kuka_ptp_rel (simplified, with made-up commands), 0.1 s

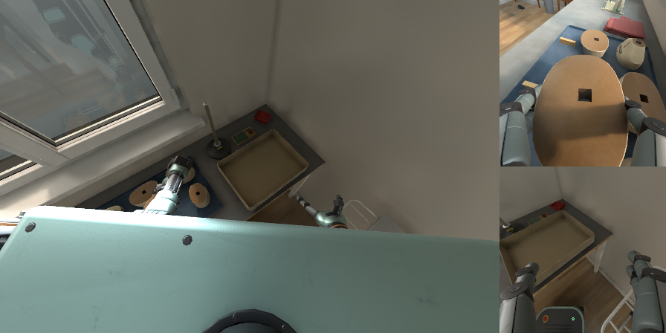R joints -58 6 137 0 -28 95, 302 -241 273, 77 3 -63, 3 -100 -1, 126, tips 0 -75 146, 12 74 147, -12 74 147. L joints 8 9 58 -25 -104 -126, 285 436 95, -59 50 -64, 59 81 9, 102, tips 0 59 146, 12 -62 147, -12 -59 147. Torso joints 916. Base. Head 4 64. Camera 113 4 897, 44 3 -90, 7 -100 0

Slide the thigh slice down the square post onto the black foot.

R: PTP_REL {A1 -0.01, A2 0.07, A3 -0.01, A4 -0.04, A5 0.02, A6 0.11}
L: PTP_REL {A1 0.70, A2 1.87, A3 -0.38, A4 2.78, A5 -0.62, A6 5.60}
L: GRIP(87.6)
